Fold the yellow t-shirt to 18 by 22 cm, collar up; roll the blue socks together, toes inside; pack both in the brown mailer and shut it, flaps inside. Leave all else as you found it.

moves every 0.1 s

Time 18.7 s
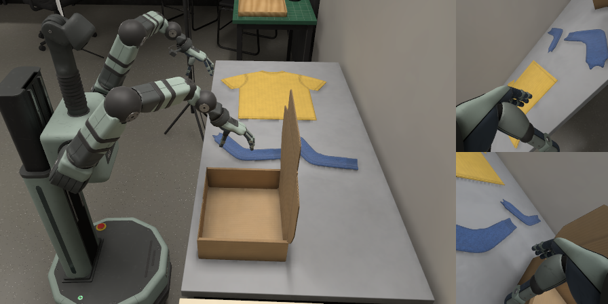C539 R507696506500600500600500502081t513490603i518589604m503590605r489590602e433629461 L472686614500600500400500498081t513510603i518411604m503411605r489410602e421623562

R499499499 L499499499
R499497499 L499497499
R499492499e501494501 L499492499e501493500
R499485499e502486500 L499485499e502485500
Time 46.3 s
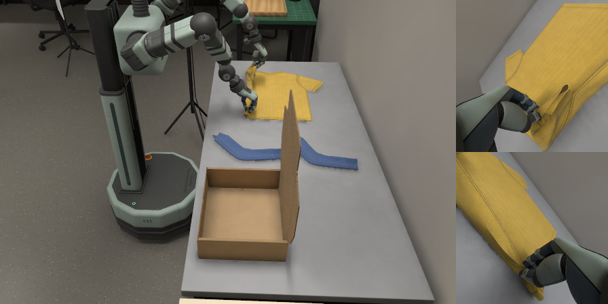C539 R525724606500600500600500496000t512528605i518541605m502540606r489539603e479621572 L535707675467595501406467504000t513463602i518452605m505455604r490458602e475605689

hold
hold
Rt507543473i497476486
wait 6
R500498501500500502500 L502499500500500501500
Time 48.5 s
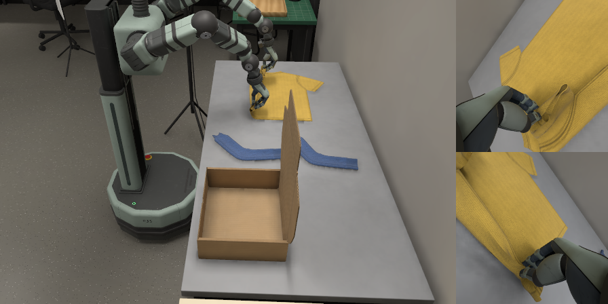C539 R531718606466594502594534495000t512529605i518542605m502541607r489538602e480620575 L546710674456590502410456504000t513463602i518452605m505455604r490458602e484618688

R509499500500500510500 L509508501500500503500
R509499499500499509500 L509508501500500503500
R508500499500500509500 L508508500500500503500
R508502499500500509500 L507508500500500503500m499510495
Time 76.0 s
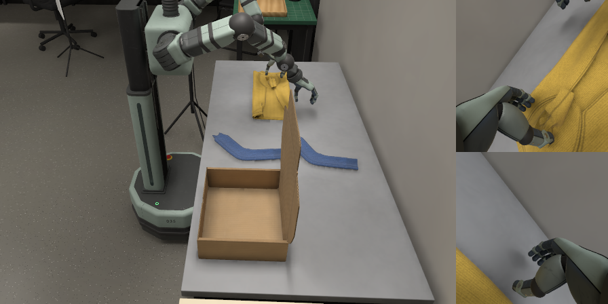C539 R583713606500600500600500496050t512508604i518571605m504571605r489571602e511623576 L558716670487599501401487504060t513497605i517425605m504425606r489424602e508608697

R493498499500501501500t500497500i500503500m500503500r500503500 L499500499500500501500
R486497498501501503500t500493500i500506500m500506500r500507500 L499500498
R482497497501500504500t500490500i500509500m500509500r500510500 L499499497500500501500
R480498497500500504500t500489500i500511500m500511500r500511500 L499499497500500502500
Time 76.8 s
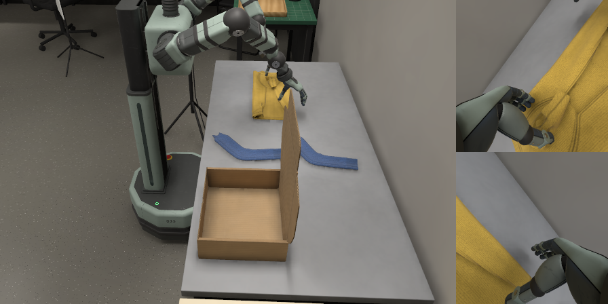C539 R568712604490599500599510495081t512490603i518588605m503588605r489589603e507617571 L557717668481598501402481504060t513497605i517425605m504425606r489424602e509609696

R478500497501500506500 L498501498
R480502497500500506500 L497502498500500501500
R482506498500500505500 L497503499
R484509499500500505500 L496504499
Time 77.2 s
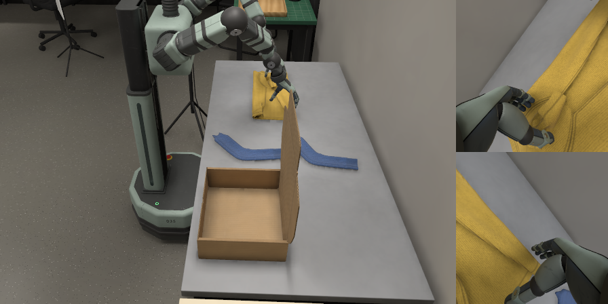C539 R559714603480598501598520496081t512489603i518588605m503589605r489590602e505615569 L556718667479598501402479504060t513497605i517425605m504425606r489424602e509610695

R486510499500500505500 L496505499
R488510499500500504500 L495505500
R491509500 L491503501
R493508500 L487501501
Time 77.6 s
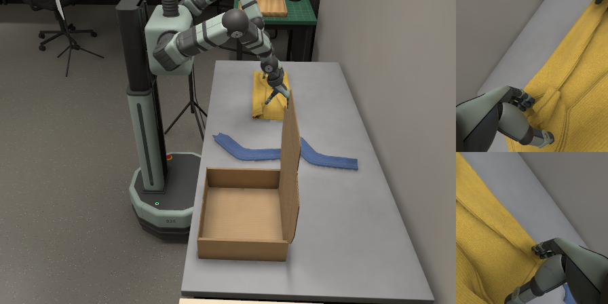C539 R555718603476597501597524495081t512489603i518588605m503589605r489590602e506617568 L554720667479598501402479504060t513497605i517425605m504425606r489424602e510610695

R494507500 L485500501
R493505501 L483501502
R492503501500500499500e501504496 L482501502
R491501501500500498500 L482500502
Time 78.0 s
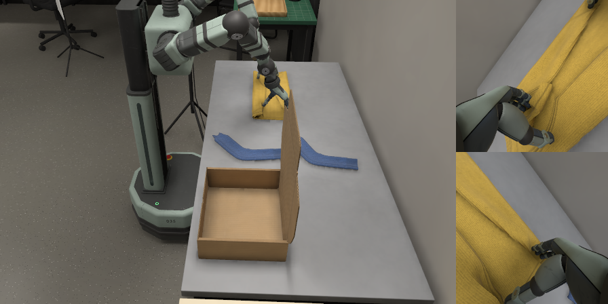C539 R552720603476597501597524496081t512489603i518588605m503589605r489590602e506618567 L548721668479598501402479504060t513497605i517425605m504425606r489424602e508608695

R490501501500500497500 L482499502
R490500501500500497500 L481499502
R491500500500500497500 L482500503
R493501500500501497500 L484500503
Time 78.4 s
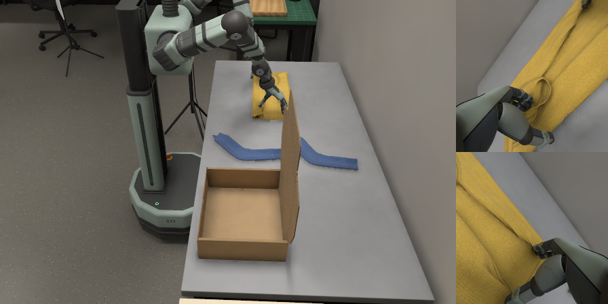C539 R549721603481598501598520496081t512489603i518588605m503589605r489590602e506618566 L540721669479598501402479504060t513497605i517425605m504425606r489424602e507606695

R494502501500501496500 L485499502
R495502501499500494500 L486499502
R495502500499500493500 L486499502
R495502500500500493500 L487499502
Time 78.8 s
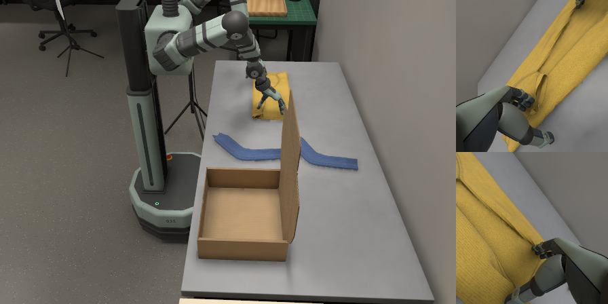C539 R547722603490599501599510495081t512489603i518588605m503589605r489590602e506618567 L533720670479598501402479505060t513497605i517424605m504425606r489424602e505605695

R496502501500500493500 L488499502
R497502501500500493500 L489499501
R497503500500500494500 L490499501
R497502500500500495500 L491498502500501500500
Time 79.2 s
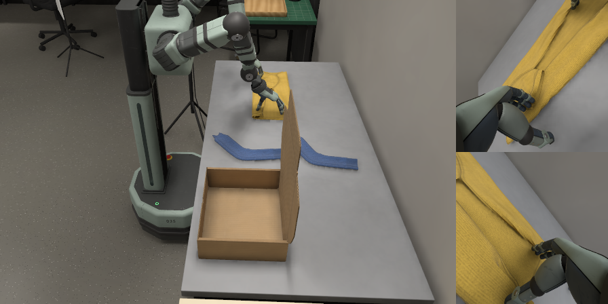C539 R546723603499600501600501495081t512489603i518588605m503589605r489590602e507619567 L529720670479598501402479505060t513497605i517424605m504425606r489424602e504604694

R498497500500500497500 L495495503499503499500
R499491500 L500491504499506498500
R499486501 L501488505500508498500e493495521
R499484501 L502486506499509498500e491494524
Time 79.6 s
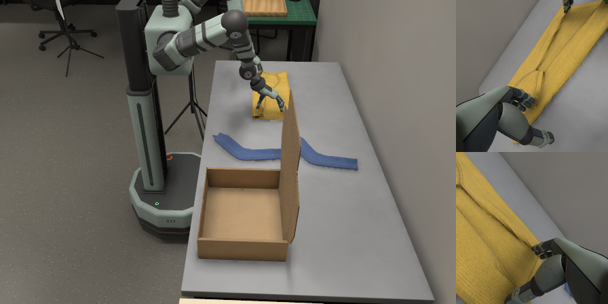C539 R546720603501600501600499495081t512489603i518588605m503589605r489590602e505617567 L529717672481598502403481512060t513497605i517424605m504425606r489424602e502602700

R499483500 L503484506499510497500e489493524
R499483500500500501500 L502485506500510497500e490494523
R499486500 L501487505500509498500e491496520
R500488500 L501489504499507498500e492497516
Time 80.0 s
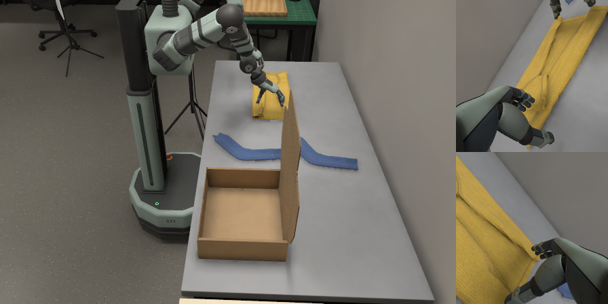C539 R546713603500600501600500495081t512489603i518588605m503589605r489590602e502612566 L531710674486599504405486528060t513497605i517424605m504425606r489424602e497599710

R500493500 L501494503499504499500
hold
hold
hold
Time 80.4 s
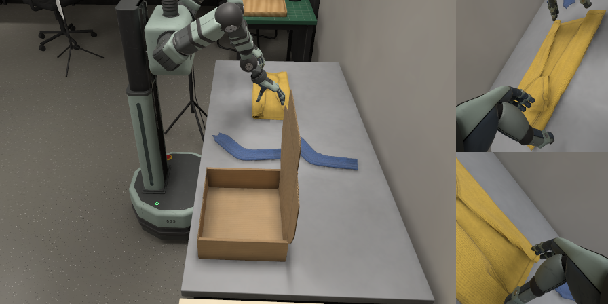C539 R546712603500600501600500495081t512489603i518588605m503589605r489590602e501611566 L531709675487599504406486530060t513497605i517424605m504425606r489424602e496598713

R499499507500496500500t500506502i500498501m500499500r501499500 L499497505500501500500
R500498515500493500500t500510502i500495501m500495500r501495500 L499495510
R501497520500491500500t500513501i500492501m500492500r500492500 L499494513500501499500
R501497522500490500500t500512500i500490500m500489500r500490500 L500493514500502499500
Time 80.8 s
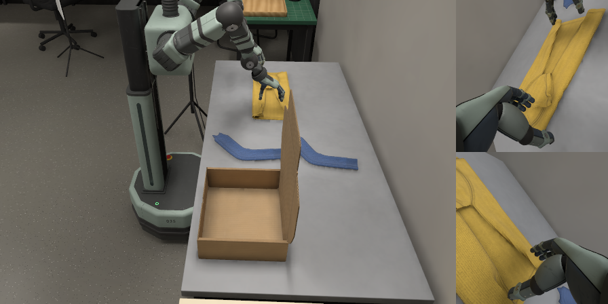C539 R547711609500600501600500506069t512500605i518581606m504583605r490583603e501611567 L531707679487599504406487532060t513497605i517424605m504425606r489424602e493598717

R501497523500488500500t500509500i500490500m500489500r500489500 L500493516500502499500
R501498525500487500500t500504500i500490500m500489500r500489500 L500492517499502499500
R502498527500487500500t500504500i500497500m500495500r500491500 L501492518499502499500
R502498528500486500500t500504500i500497500m500495500r500496500 L502492519500502499500
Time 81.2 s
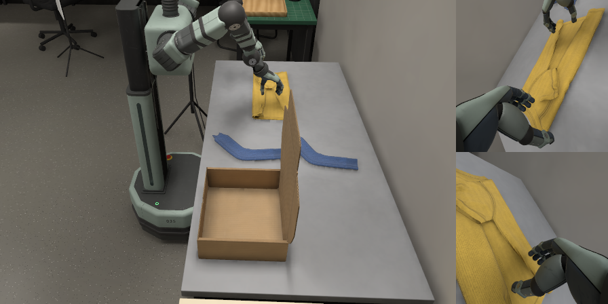C539 R548711621500600500597500525053t512507605i518572606m504573605r490571603e503612571 L532704687489599503407489535060t513497605i517424605m504425606r489424602e487598727

R502497529500485500500i500497500m500496500r500497500 L502492521500502499500
R501498530500485500500t500503500i500498500m500499500e507507508 L503491521500502499500
R501498531500484500500t501516498i500491499m500495499 L503491522500502499500
R502498531501483499500t500501500i500499500m500499500 L504492523500502499500
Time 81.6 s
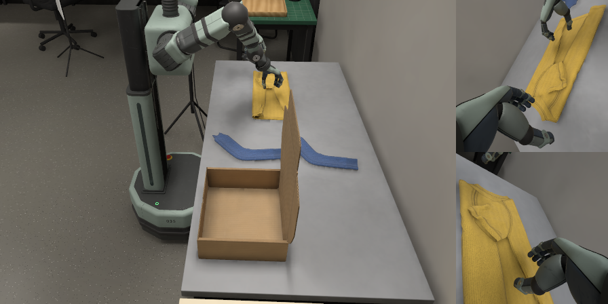C539 R549710632499600499590501544044t513512605i518568606m504570605r490569603e506614575 L534701696490599504408490537060t513497605i517424605m504425606r489424602e480599736

R502499532501483499500 L504492523500503499500
R502499532500483500500 L505492524500503498500
R502499532500483500500t500496500 L506492524500503498500
R501499532501483500500 L505493524500502499500
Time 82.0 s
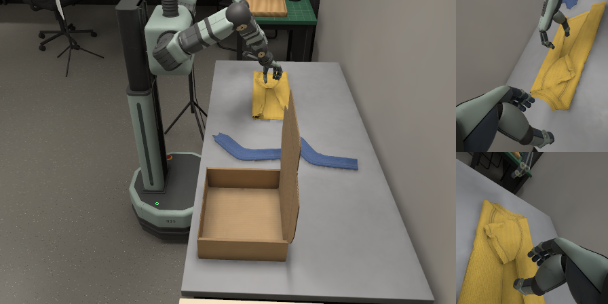C539 R550710649500600499573500568045t512511605i518568606m504569605r490569603e509616581 L537697708493600504410492542060t513497605i517424605m504425606r489424602e472601743

R501499531501483500500 L505493524499502499500
R502499530500483500500 L506493524499502499500e496492493
R502499530500484500500 L507494524500503499500e501487485
R501500529501484500500 L507494524501503498500e502492491
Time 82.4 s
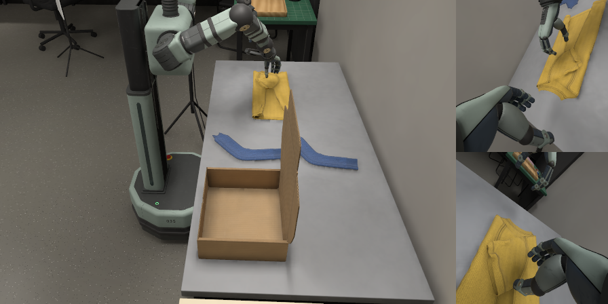C539 R551710662499600499554501584046t512510605i518568606m504569605r490569603e511620590 L540695719494600503411494545060t513497605i517424605m504425606r489424602e469600742

R501500529501484499500 L506495524500502498500e501499499
R501502529500484499500 L506495523499503498500e501502502
R500505527500485500500 L506496522499503499500e504503501
R501507525500486500500 L507496522499502499500e507501498
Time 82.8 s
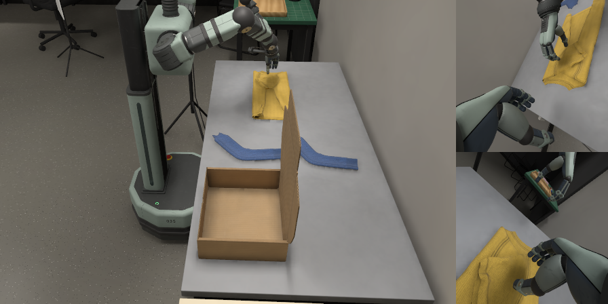C539 R552711675500600499532501595046t512510605i518568606m504569605r490569603e513625599 L543693729497600502413496549060t513497605i517424605m504425606r489424602e469599742

R501509523501487500500 L508496520500502498500e510501497
R500510521501488500500 L508497518500503498500e511502498
R500510520500488500500 L507497517e512503498
R500510518500489499500 L507497517499502499500e512504498
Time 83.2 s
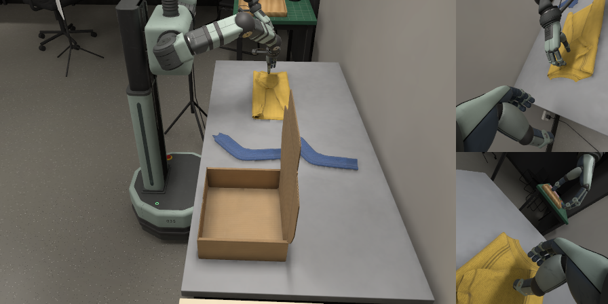C539 R553716685499600499514501599046t512510605i518568606m504569605r490569603e514633608 L547692737499600501415498552060t513497605i517424605m504425606r489424602e473600741

R500509516500491499500 L506497515499502499500
R500507513500492500500 L505498511
R499503507 L502499506500501499500
hold
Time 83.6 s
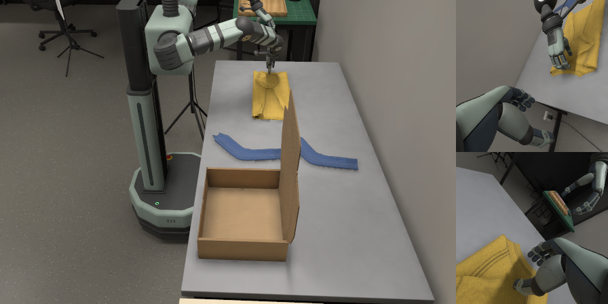C539 R553719690500600499505501600046t512510605i518568606m504569605r490569603e514640614 L549692742500600500416500554060t513497605i517424605m504425606r489424602e475602742

hold
hold
R499499499
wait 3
L499498498
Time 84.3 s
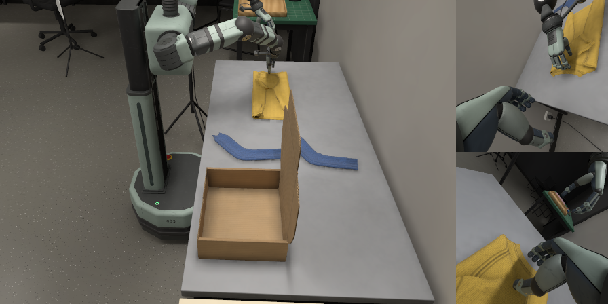C539 R553719689500600499505501600046t512510605i518568606m504569605r490569603e514640614 L549692742500600501416500554060t513497605i517424605m504425606r489424602e475602742

hold
L499499499
hold
R500502499
R501506498
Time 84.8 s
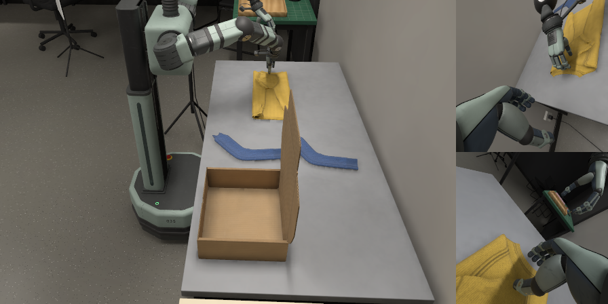C539 R553719689500600499505501600046t512510605i518568606m504569605r490569603e514640614 L549692742500600501416500554060t513497605i517424605m504425606r489424602e475602742

R502509497
R503510497
R502510498
R500510499
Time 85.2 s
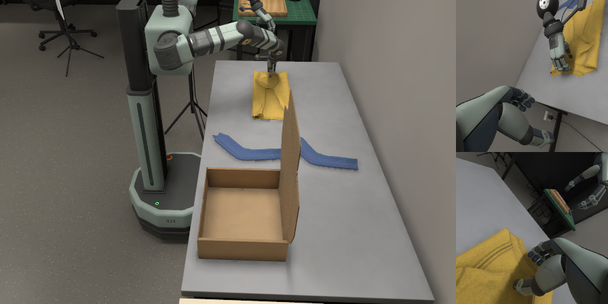C539 R555723689500600499505501600046t512510605i518568606m504569605r490569603e515644615 L549692742500600501416500554060t513497605i517424605m504425606r489424602e475602742

R499508499
R498505499
R498504498
R499503498
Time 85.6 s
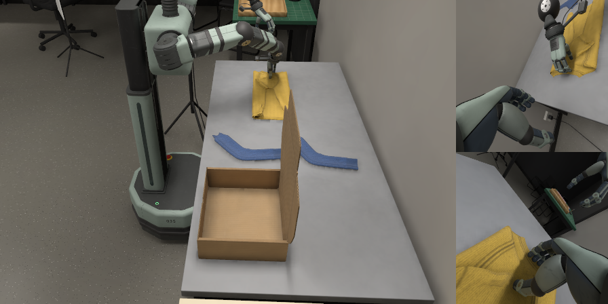C539 R555725689500600499505501600046t512510604i518568606m504569605r490569603e514645616 L549691742500600501416500554060t513497605i517424605m504425606r489424602e475602742

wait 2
R499502498
hold
R499502498
R498502496
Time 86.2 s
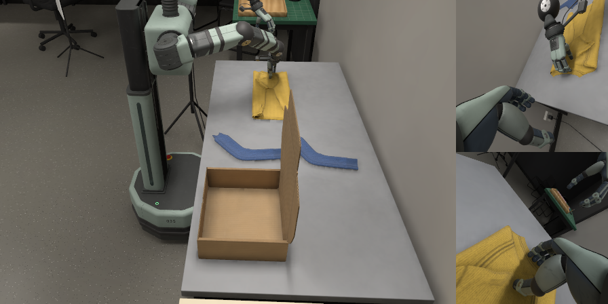C539 R555725689500600499505501600046t513510604i518568606m504569605r490569603e514645616 L549692742500600501416500554060t513497605i517424605m504425606r489424602e475602742

R498502495t500502500i500499500m500499500r500497500
R499502495t500508499i500496499m500497499r500493500
R499502495t500502500i500497500m500497500r500497500
R498502495t500505500i500497500m500498500r500496500
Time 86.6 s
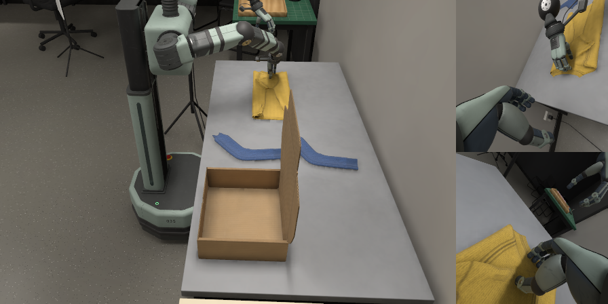C539 R555725687500600499505501600038t513516604i518565605m504566605r490565603e515644614 L549692742500600501416500554060t513497605i517424605m504425606r489424602e475602742

R498502496t501514498i500492499m500496500r500497500
R498502496t502526493i499485497m500491498r500496500
Rt504534486i499480494m500488497r500496500
R499501497t503525490i500485496m500490498r500494500
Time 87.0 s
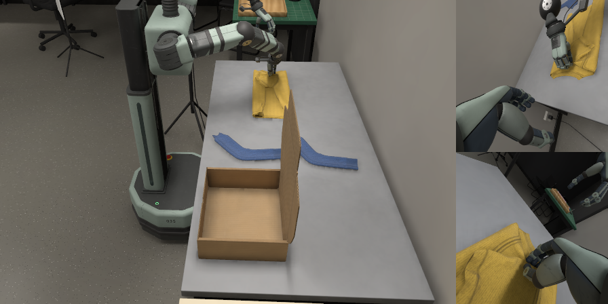C539 R555726686500600499505501600002t514540598i517551603m504556603r490560603e515644613 L549692742500600501416500554060t513497605i517424605m504425606r489424602e475602742

R499500496501500500500t501508497i500493498m500493499r500493500
R499500496t500499502i500496500m500498501r500494500
R498501496t499497503i500496500
R498502496t499491504i500500501m500502501r500500499
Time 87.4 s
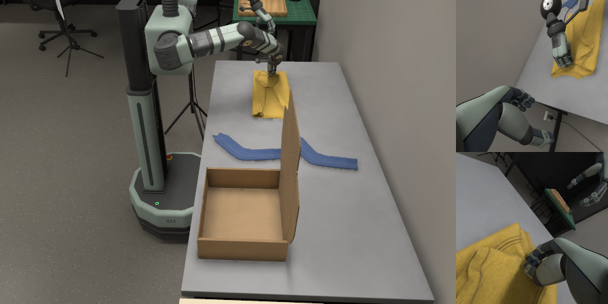C539 R555726685500600500505500600000t514540599i517552604m504553604r490554603e516644612 L549692742500600501416500554060t513497605i517424605m504425606r489424602e475602742

R499502496t498486505i500502501m500502501
R499502496t498484505i500504501m500502502r500502500
R499503495t499488504i500502501m500499501r500499500
R499503495t499495502i500500501m500501500r500495500
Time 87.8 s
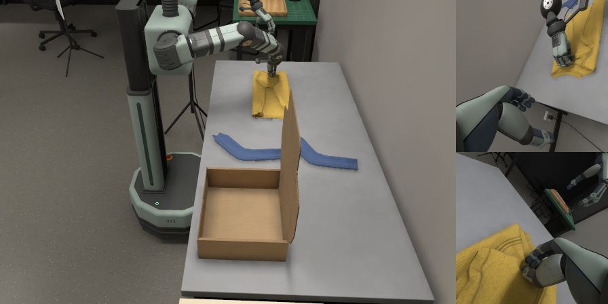C539 R555726684500600500505500600007t514534602i517553605m504554605r490555602e516643611 L549692742500600501416500554060t513497605i517424605m504425606r489424602e475602742

R499503494t500506499i500494498m500498499
Rt502516494i500488496m500495498
R499503495t503525486i499482492m500491497
R498502495t504526483i499481491m500490496r500498500
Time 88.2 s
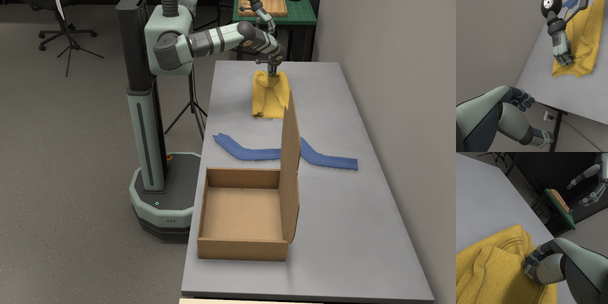C539 R555726683500600500505500600000t514539600i517551604m504551603r490550602e516643610 L549692742500600501416500554060t513497605i517424605m504425606r489424602e475602742

Rt504526483i499479490
R499502496i501478490m500492497r500498500
R499502497i498478490r500498500
Rt505523484i497477490m501491497r500498500
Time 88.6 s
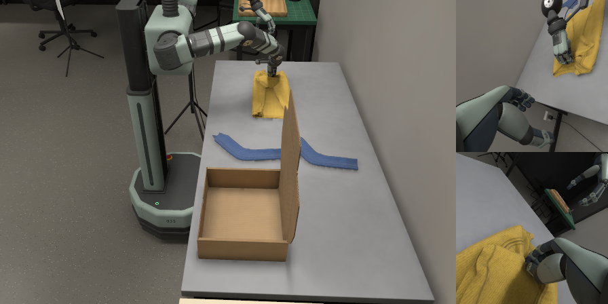C539 R554726682500600500505500600000t512543599i518550605m503549603r490548602e516642610 L549692742500600501416500554060t513497605i517424605m504425606r489424602e475602742

Ri498477489r500498500
Rt506524484i498477489r500498500
R498503498t506524483m501490496r500498500
R498503498r500498500
Rt506525482i498476488
hold
Rr500499500
Rm500489495
hold
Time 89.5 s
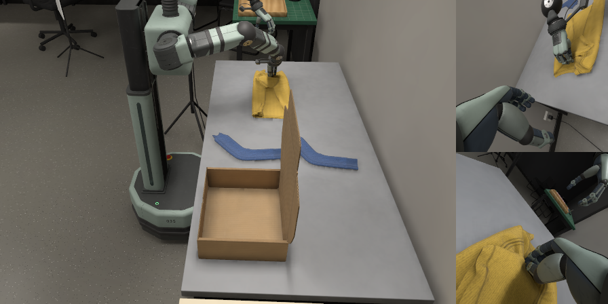C539 R554726682500600500505500600000t512543600i518549605m503549604r490545602e516643610 L549692742500600501416500554060t513497605i517424605m504425606r489424602e475602742

R499501498500500500500
R499496497501500500500
R499492496502500500500m502490496r500499500
R499489497503500500500
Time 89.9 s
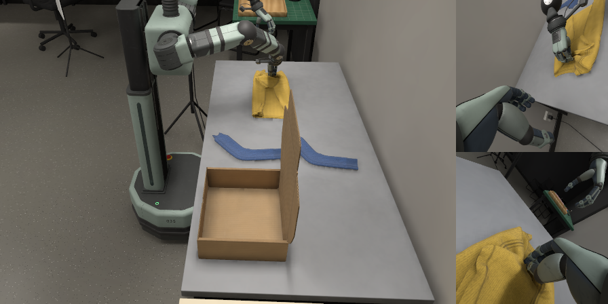C539 R555724681500600502505498600000t512545599i518548605m503548604r490545602e516641608 L549692742500600501416500554060t513497605i517424605m504425606r489424602e475602742

R498487497504500500500i498477488
R498487497504500500500t506524483m501489495r500499500
R499489497504500499500i498477488
R500491497504500500500
